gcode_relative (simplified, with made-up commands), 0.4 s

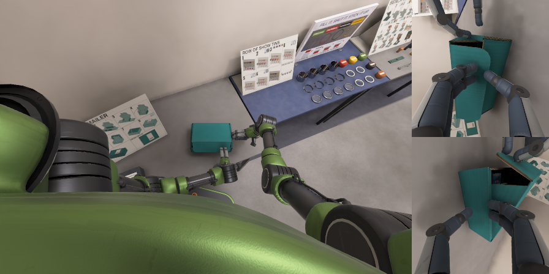R 505 -64 75, -18 74 -65, -17 63 76, 27, tips 0 -23 145, 12 22 147, -12 22 147. L 393 -8 97, 83 22 -52, -50 -13 -86, 11, tips 0 15 145, 12 -14 146, -12 -13 146. Base. Camera 86 15 1015, 37 9 -92, 24 -97 0

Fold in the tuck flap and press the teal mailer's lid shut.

T1 G91 G1 X0.0 Y0.0 Z0.0 A0.0 B0.0 C0.0 S12.2
T2 G91 G1 X11.4 Y3.3 Z16.6 A1.7 B-6.7 C-0.1 S3.1
T2 M100 (thumb) 0.0 -1.4 -0.2
T2 M100 (index) 0.0 2.5 -0.8
T2 M100 (middle) 0.0 2.0 -0.4
